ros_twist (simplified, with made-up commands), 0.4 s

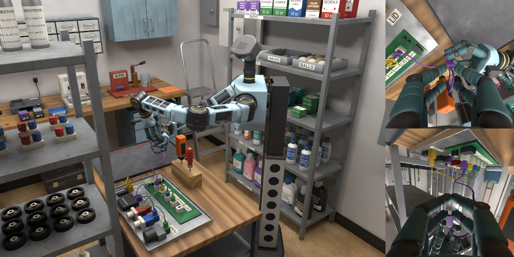R 517 257 147, 4 100 -7, -99 3 -11, 0, tips 18 -4 130, 19 9 131, -19 13 131, -19 -12 131. L 510 270 220, -23 -21 -95, 11 -98 19, 13, tips 19 16 131, 19 -13 131, -19 -14 130, -19 14 131. Base. Camera 109 1639 884, 14 -90 -40, -99 -14 -2

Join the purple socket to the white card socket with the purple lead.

right_twist: {linear: {x: 0.004, y: -0.008, z: 0.005}, angular: {x: -0.20, y: -0.33, z: -0.04}}
right_gripper: {position: 0.000}
right_thumb: {thumb_x: 0.000, thumb_y: 0.000, thumb_z: 0.000}
right_index: {index_x: 0.000, index_y: 0.000, index_z: 0.000}
right_middle: {middle_x: 0.000, middle_y: 0.000, middle_z: 0.000}
right_ring: {ring_x: 0.000, ring_y: 0.000, ring_z: 0.000}
left_twist: {linear: {x: -0.018, y: -0.009, z: -0.016}, angular: {x: 0.15, y: -0.03, z: -0.29}}
left_gripper: {position: 0.032}
left_thumb: {thumb_x: 0.000, thumb_y: 0.000, thumb_z: 0.000}
left_index: {index_x: 0.000, index_y: 0.000, index_z: 0.000}
left_middle: {middle_x: 0.000, middle_y: 0.001, middle_z: 0.002}
left_ring: {ring_x: 0.000, ring_y: 0.000, ring_z: 0.000}
cmd_vel: {linear: {x: 0.000, y: 0.000}, angular: {z: 0.000}}
